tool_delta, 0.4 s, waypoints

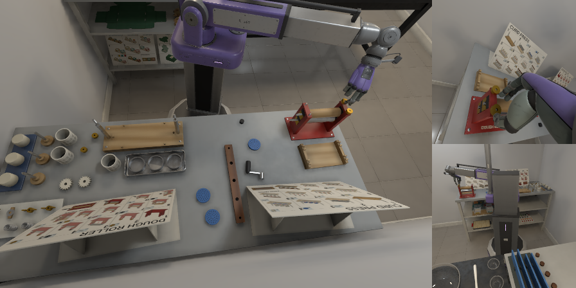R 610 645 546, 0 100 0, -36 0 -93, 36, tips 14 22 122, 24 72 123, 6 72 123, -8 31 78, -18 32 70. Base. Camera 1705, 6 90 43, 100 -7 0

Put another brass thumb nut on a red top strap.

R500503491501499500501t502500500i500500500m500501500r500500500l500500500 B500500500
